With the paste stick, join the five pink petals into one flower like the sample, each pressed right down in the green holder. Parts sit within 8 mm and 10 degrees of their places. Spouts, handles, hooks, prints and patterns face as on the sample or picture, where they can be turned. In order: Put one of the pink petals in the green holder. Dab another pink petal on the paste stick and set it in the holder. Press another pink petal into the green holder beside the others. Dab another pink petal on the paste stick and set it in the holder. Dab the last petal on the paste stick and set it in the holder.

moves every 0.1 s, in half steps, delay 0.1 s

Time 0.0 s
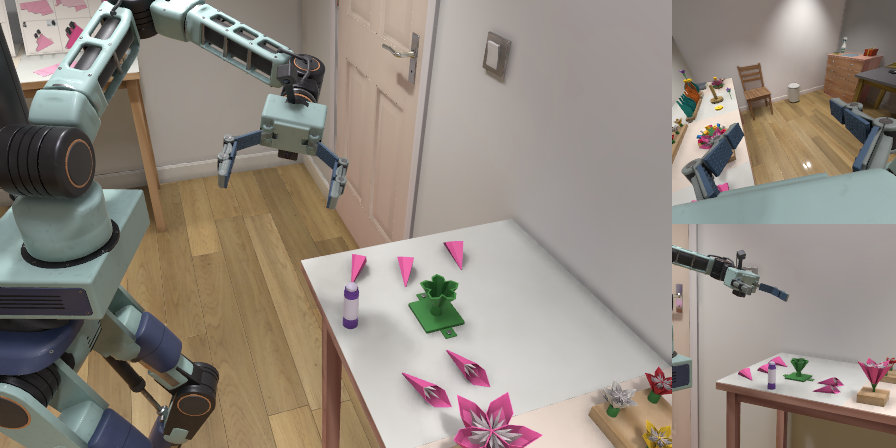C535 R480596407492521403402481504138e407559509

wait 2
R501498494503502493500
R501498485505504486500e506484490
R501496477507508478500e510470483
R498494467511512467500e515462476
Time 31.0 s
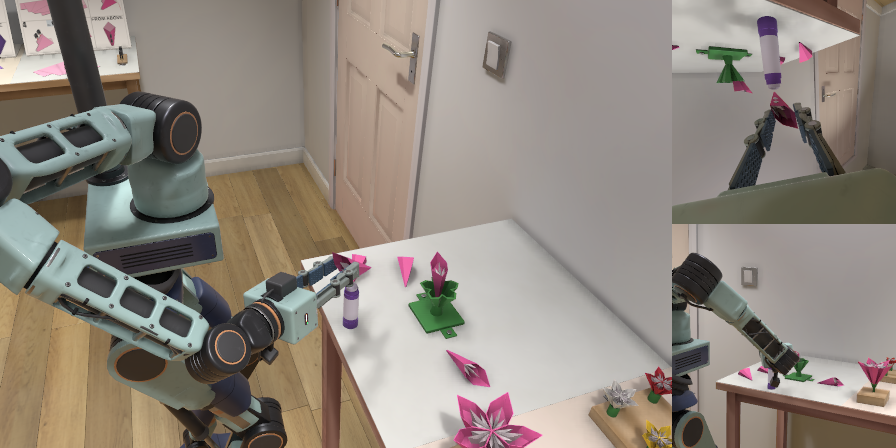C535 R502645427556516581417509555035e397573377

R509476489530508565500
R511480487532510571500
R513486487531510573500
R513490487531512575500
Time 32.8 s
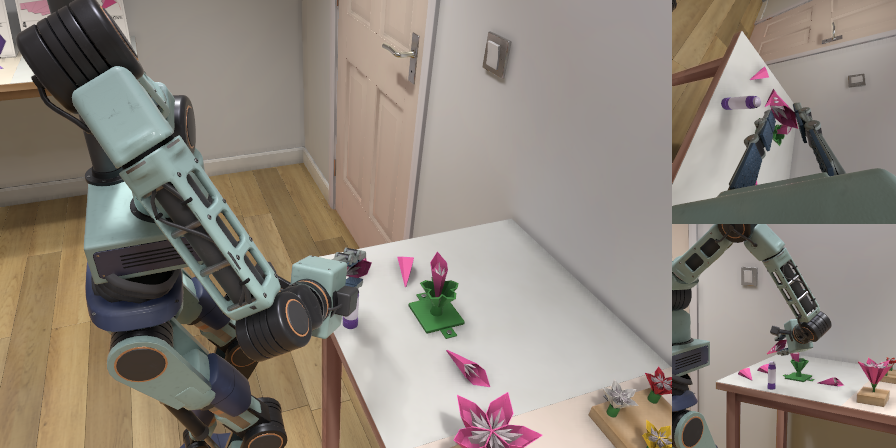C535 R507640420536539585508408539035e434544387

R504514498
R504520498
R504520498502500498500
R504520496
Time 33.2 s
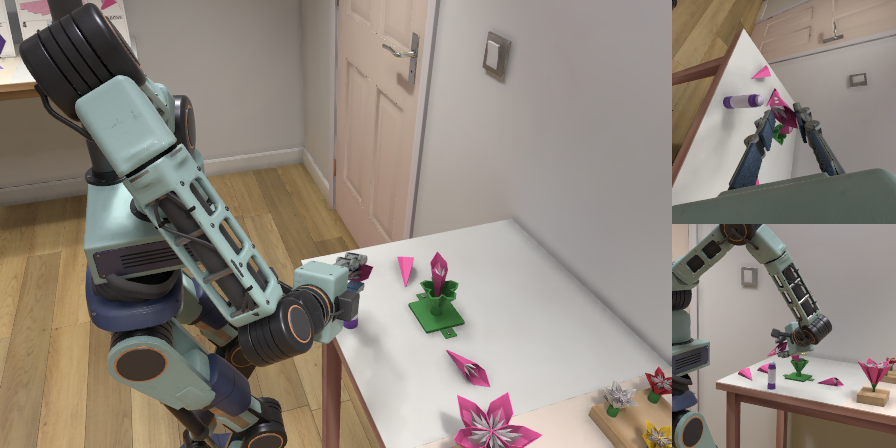C535 R508644420536538585508408538035e435548385

R504518496
R502516498500498500500
R500514500
hold
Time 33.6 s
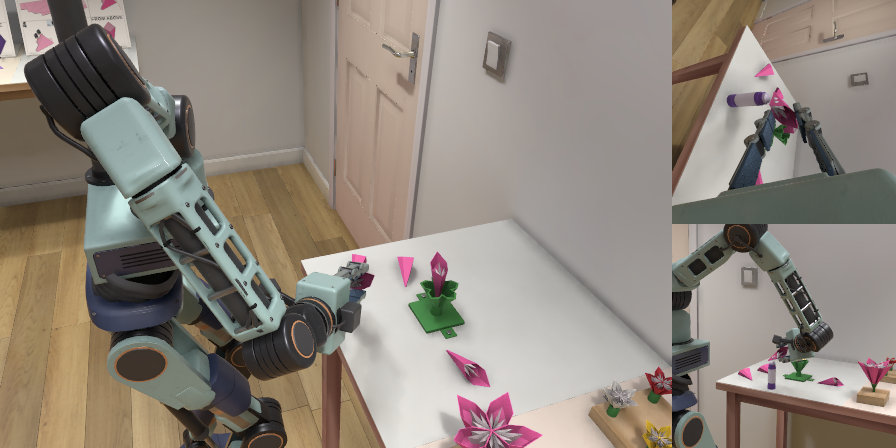C535 R509648420536537586507407537035e436551383

hold
R500496502
R501492506
R501496512
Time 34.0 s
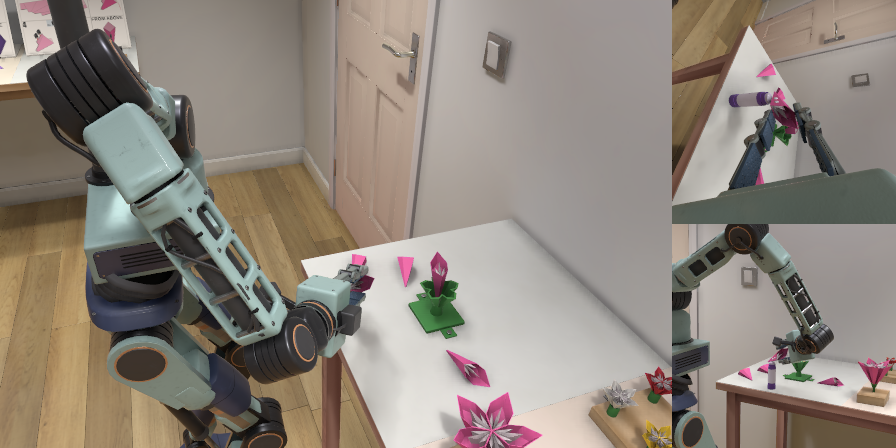C535 R509648420536537586507408537035e436551383

R501504516
R501510512
R502512504
R500508500
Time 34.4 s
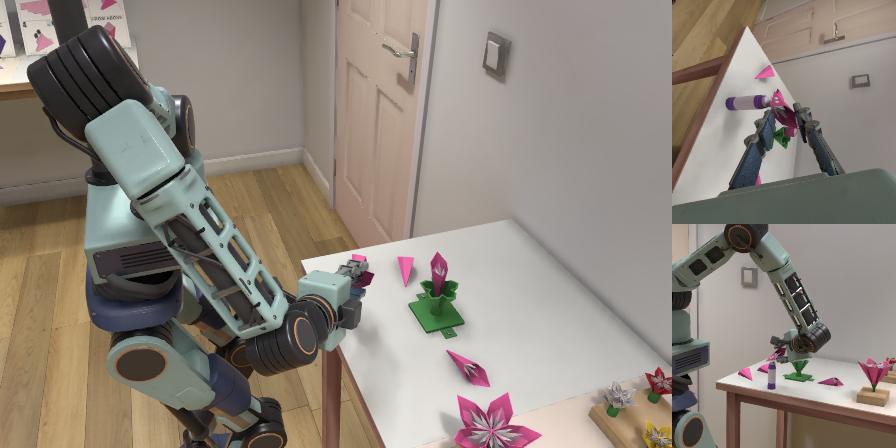C535 R509649423536537586507408537035e436551383

hold
hold
R500494500
R500488500
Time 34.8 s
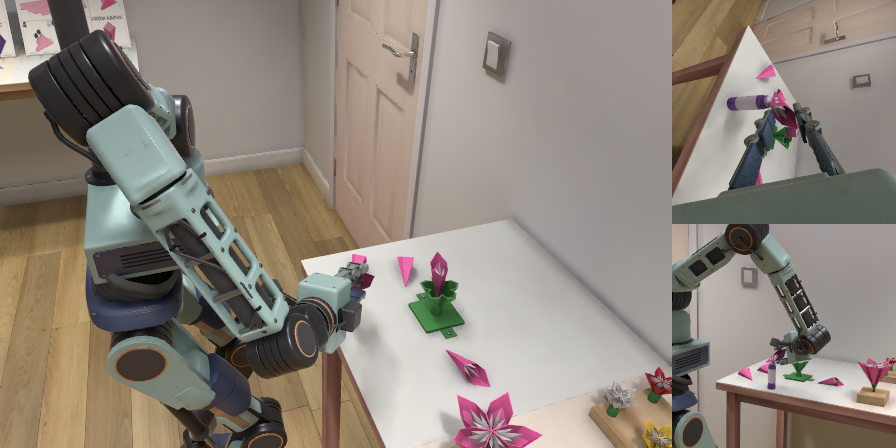C535 R509649423536537586507408537035e436551383

R502482500496500500500
R506478503494500501500
R512472505487502505500
R521470508481502506500
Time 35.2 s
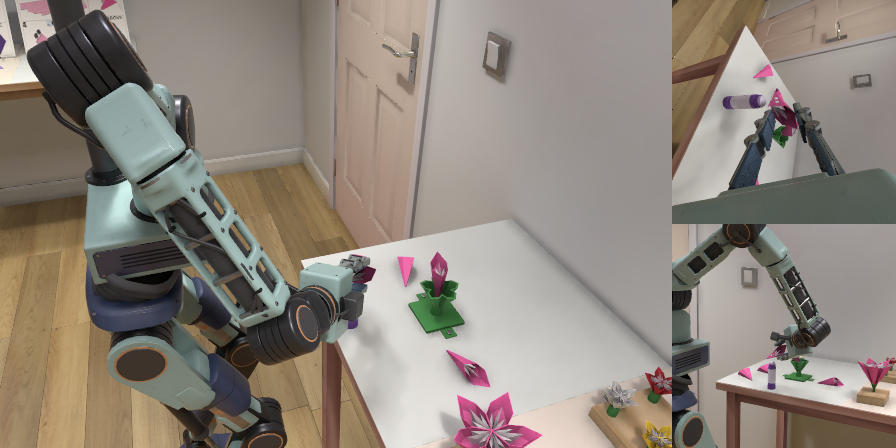C535 R510644423536542583508410542035e436544388

R533468513473502508500
R543468516467502509500
R550466521463502511500
R558468521463502511500
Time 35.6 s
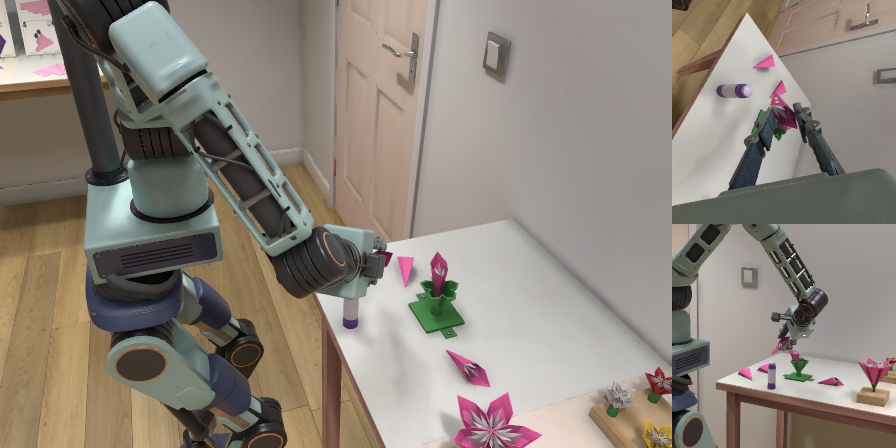C535 R519637427533563570515423562035e441528404

R564472524463500511500
R568474524463500511500
R570478527463502511500
R570482527463502509500
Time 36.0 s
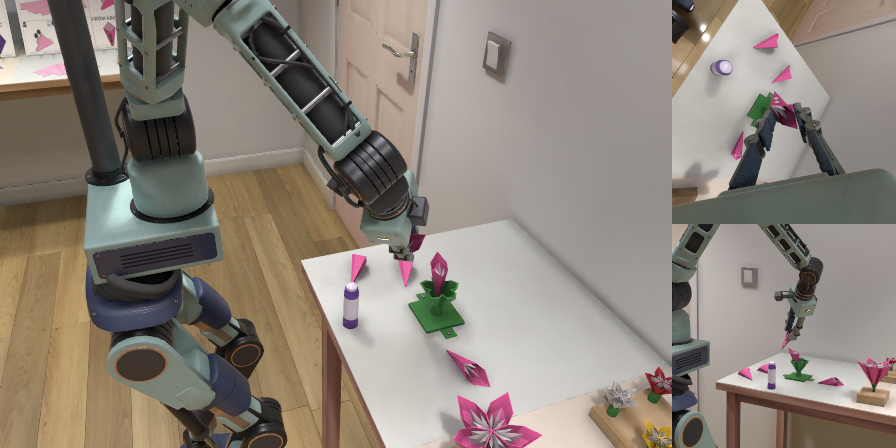C535 R534632432527583549521445581035e449519422

R568488526463502509500
R566494526463502511500
R564504524463502511500
R562512524461502510500
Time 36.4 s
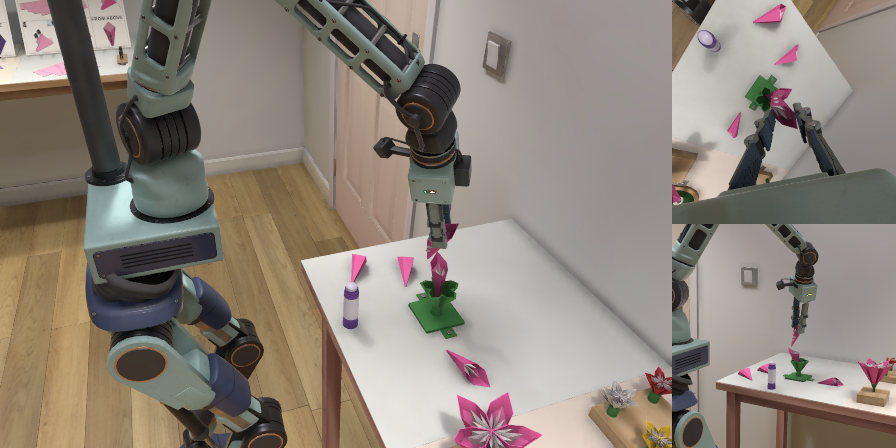C535 R548630438520595524525471592035e460518434

R552518521463504509500
R543524518465502507500
R529524511473502508500
R520520506479502506500
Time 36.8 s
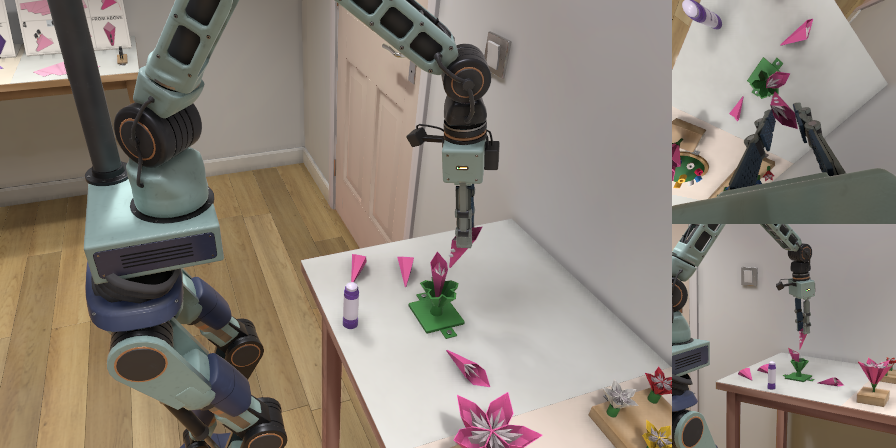C535 R557635442514599500527496596035e471521444

R510512501
R502506500494500499500
R500502500
hold
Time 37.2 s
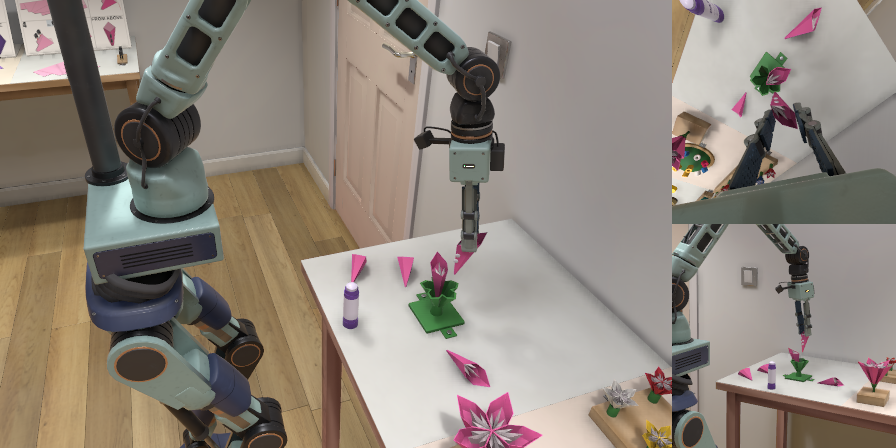C535 R559637442513599494528503596035e474522447

hold
hold
hold
R500512498500500504500
R498524498499502506500
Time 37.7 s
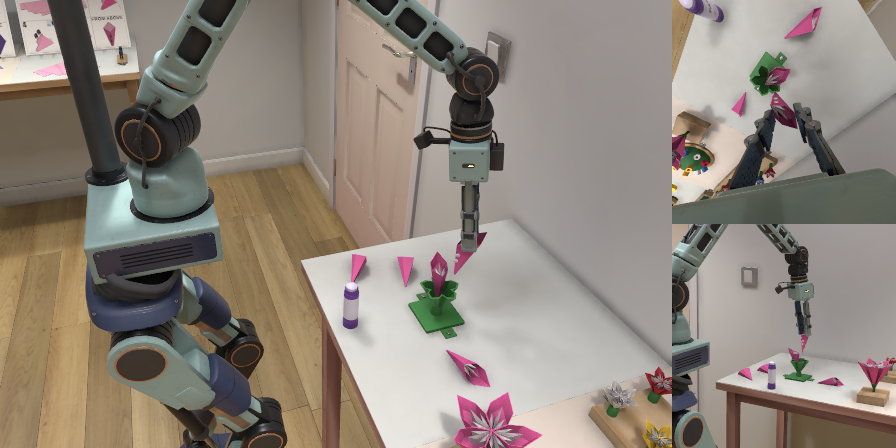C535 R559638442512599493528503596035e475523447

R496538498499502506500
R490546495e521516488
R488548495500500502500
R488544495
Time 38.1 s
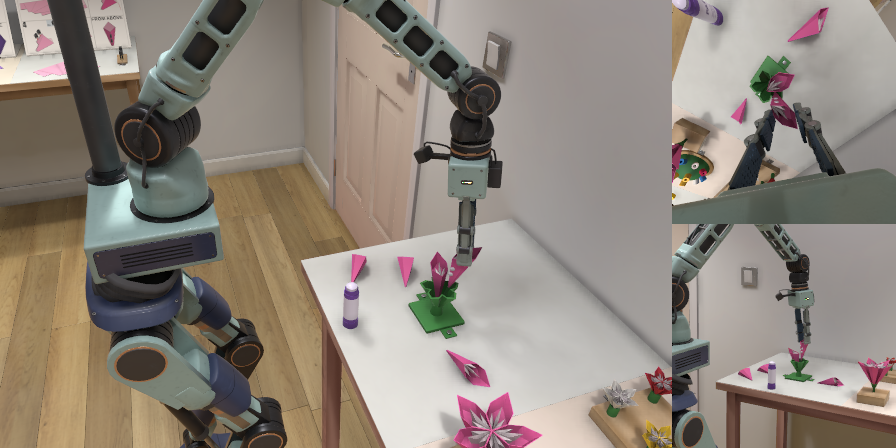C535 R557647441509599493529504596035e479526445

R488536497
R490528497
R492520497
R494516499
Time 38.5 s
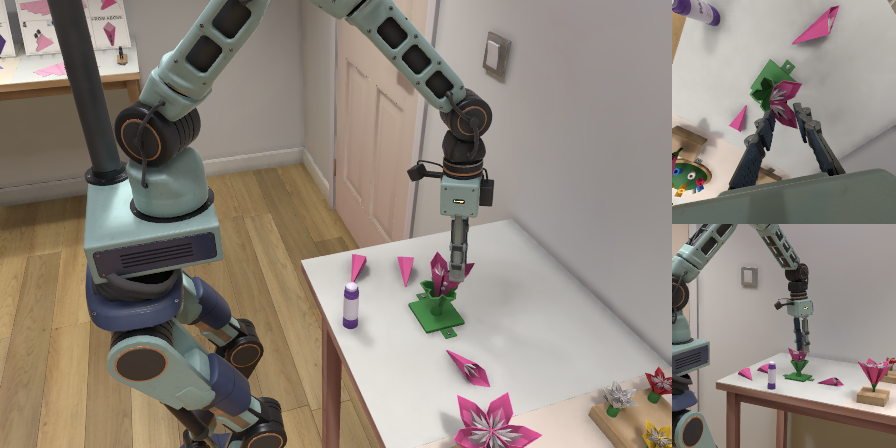C535 R555654441509599493529504596035e481528445

R496510500
R498506500
hold
hold
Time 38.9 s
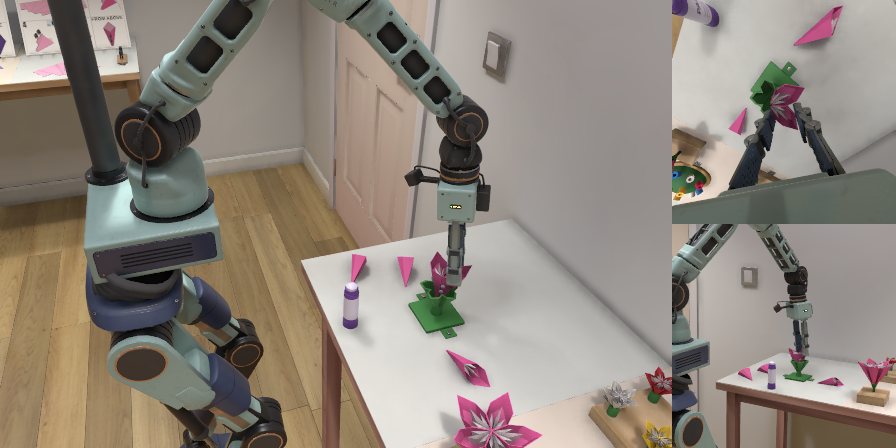C535 R555655441509599493529504596035e481528445

R500500502
R500500502500500500506
hold
hold
hold
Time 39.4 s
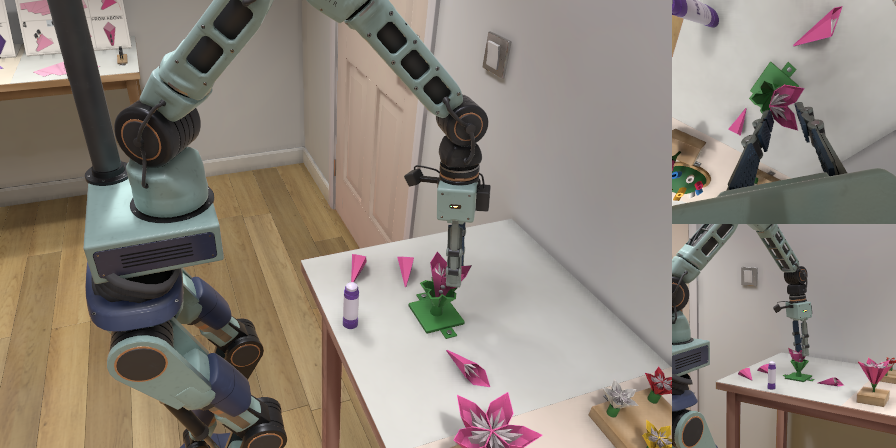C535 R554655441509599493529504596041e481528445

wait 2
R500492500
R500482500
R500474498
R500470496502504500511
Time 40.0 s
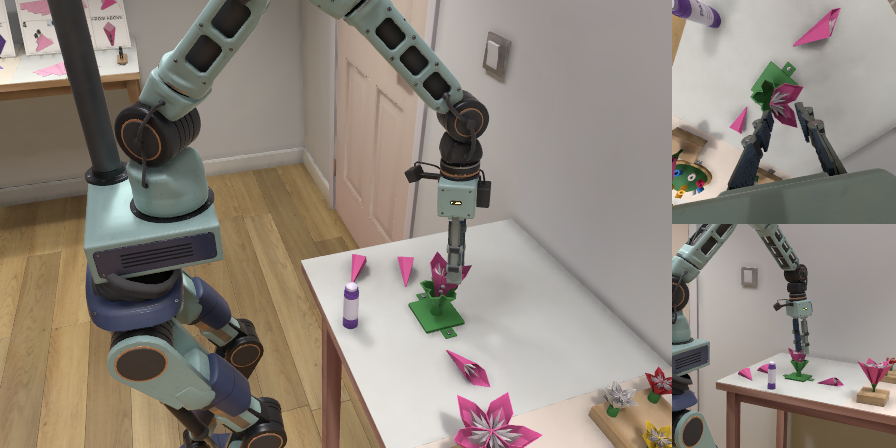C535 R554652441509599493529504596041e479527445

R501468490504510500500
R502468480506518501500
R503472464508528501500
R503478450510536501500
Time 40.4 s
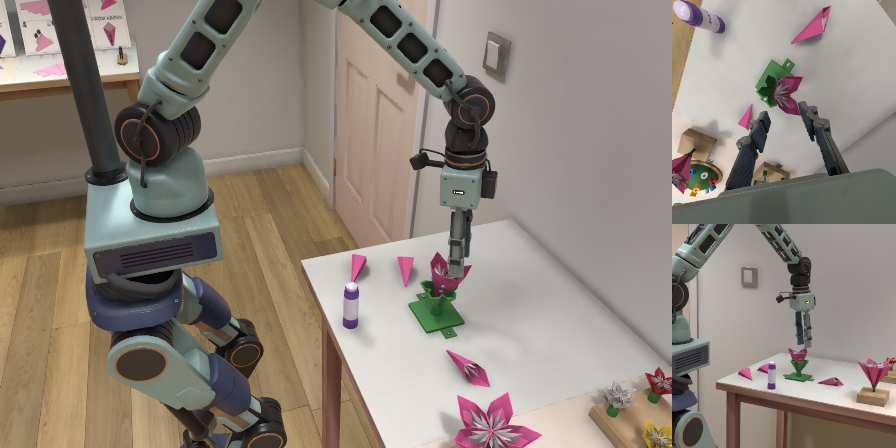C535 R555645436508600496541500591052e477525443

R504490436512542501500
R505502424512546501500
R504514418514546503500
R504524418514546503500
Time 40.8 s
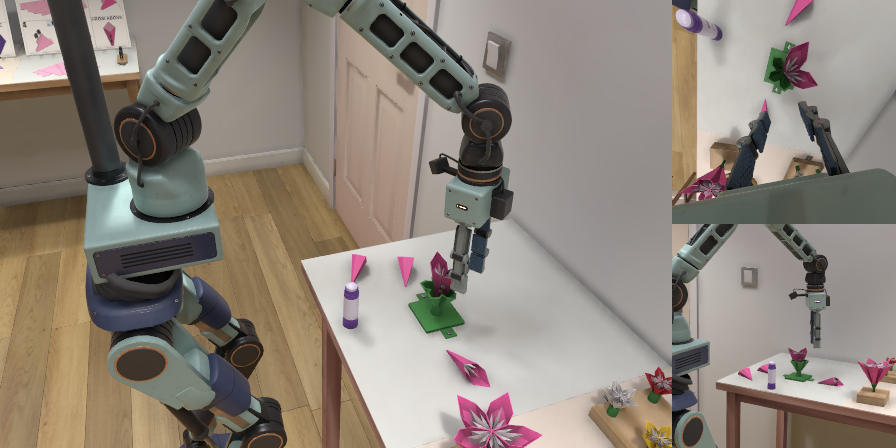C535 R556645421506600503569493573052e478529436

R505536420512546503500
R505546428510544505500
R504550436510540505500
R503548448510534505500
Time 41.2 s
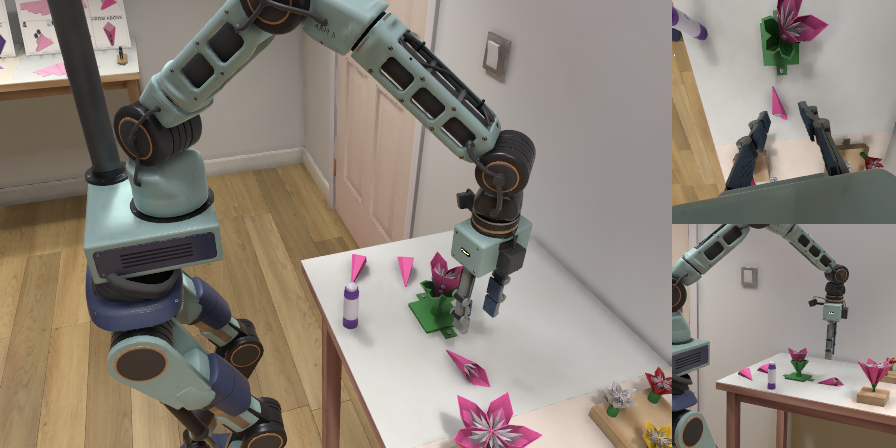C535 R557654405504599510589491545052e484538426

R501540464506528503500e513536467
R502532478504520502500e508526477
R501518488502512500500
R501510494
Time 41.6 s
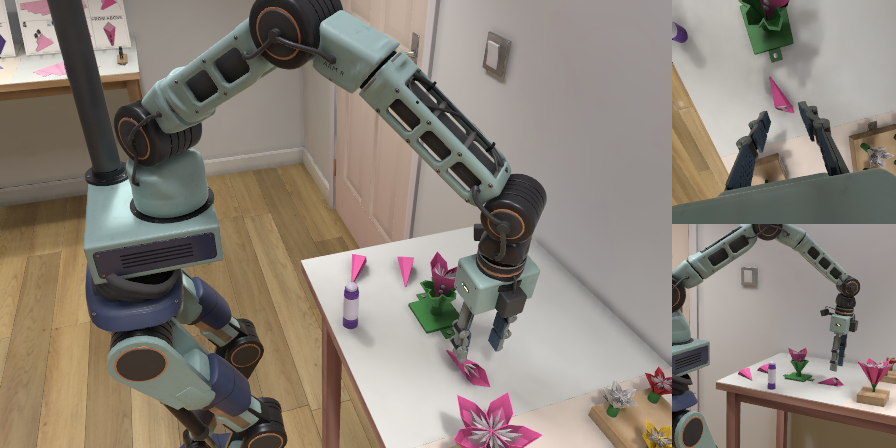C535 R557661399504599514595492530052e487544421

R500504498500502500500
hold
R500500500
hold
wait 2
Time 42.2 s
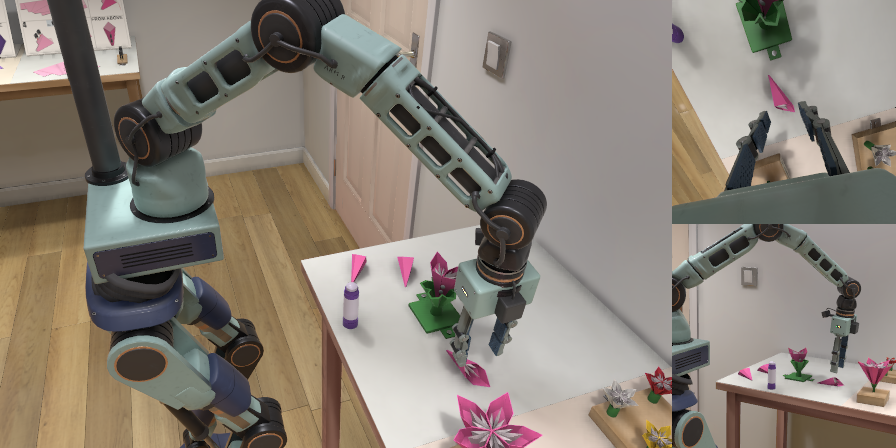C535 R557661399504599514595492529052e487545421

R502510500
R502520500500500500494
R504530502
R504534502
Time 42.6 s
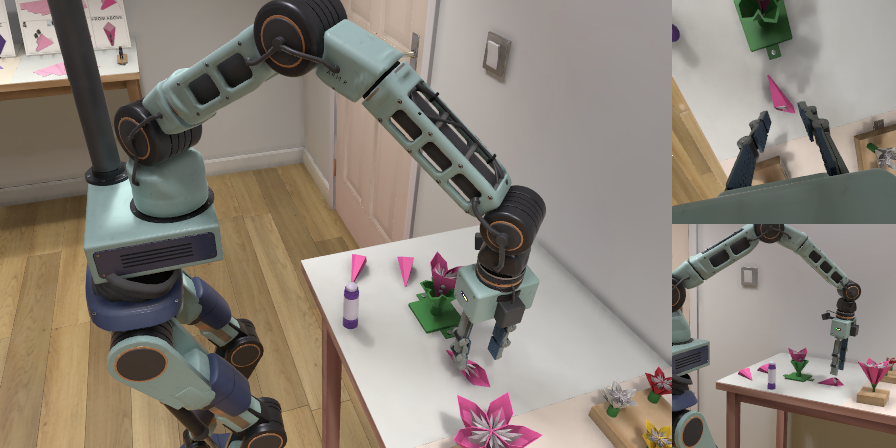C535 R558665399504599514595492529046e488547420

R504534502
R502532502
R502524502
R500520502
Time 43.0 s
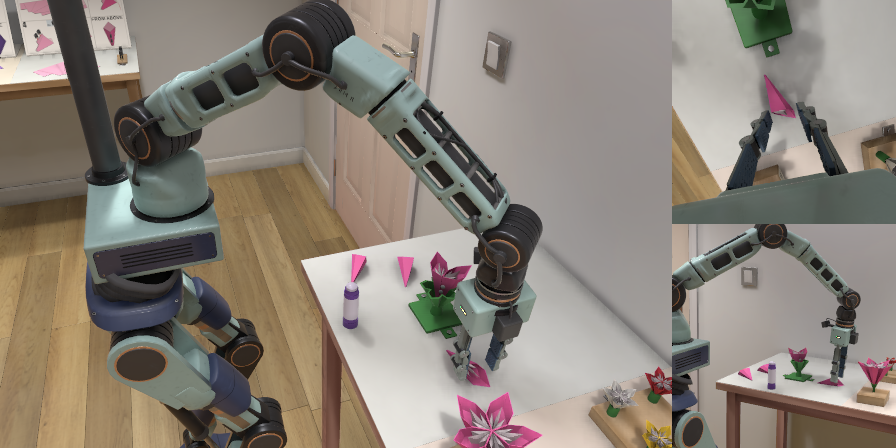C535 R558672400504599514595492529046e491551419

R502512502
R502508502
R500504500
hold
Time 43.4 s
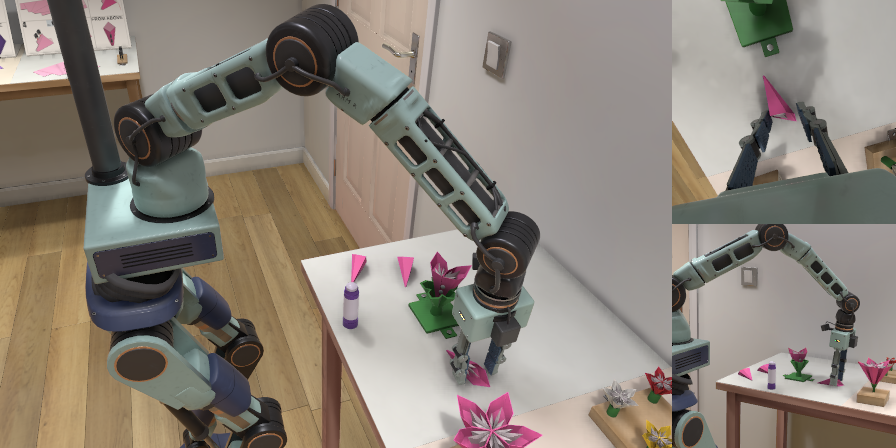C535 R558674400504599514595492529046e491552419

hold
R500500500500498500488
hold
hold
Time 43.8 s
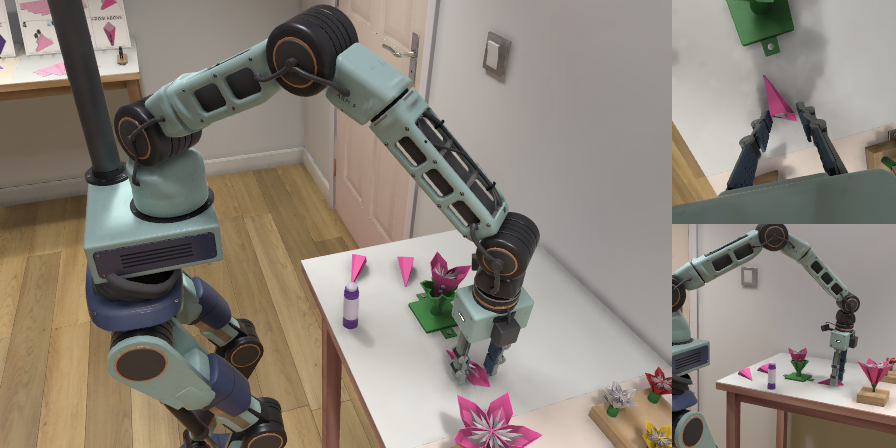C535 R558674400504599514595492530037e491552419

hold
hold
hold
R500490500
R500480500
